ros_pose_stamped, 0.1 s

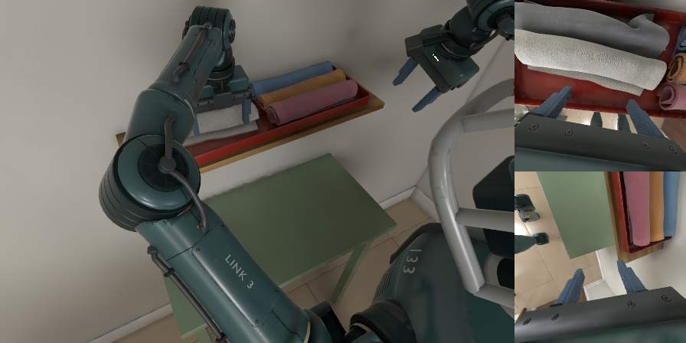R 396 -200 477, 34 -1 -94, 94 1 34, 60. L 548 164 420, 8 0 -100, -10 -99 -1, 100. Base. Camera 53 316 836, 60 -29 -75, -44 -90 -1
right_pose: {position: {x: 0.3956, y: -0.1999, z: 0.4768}, orientation: {x: 0.694, y: 0.699, z: 0.120, w: 0.127}}
right_gripper: {position: 0.0600}
left_pose: {position: {x: 0.5476, y: 0.1643, z: 0.4200}, orientation: {x: -0.998, y: 0.052, z: -0.040, w: 0.003}}
left_gripper: {position: 0.1000}
base: {forward: 0.0000, left: 0.0000, turn_left: 0.000}

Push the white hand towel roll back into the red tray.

right_pose: {position: {x: 0.3957, y: -0.1999, z: 0.4768}, orientation: {x: 0.694, y: 0.699, z: 0.120, w: 0.127}}
left_pose: {position: {x: 0.5577, y: 0.1758, z: 0.4360}, orientation: {x: -0.997, y: 0.047, z: -0.057, w: 0.006}}
base: {forward: 0.0000, left: -0.0001, turn_left: 0.000}
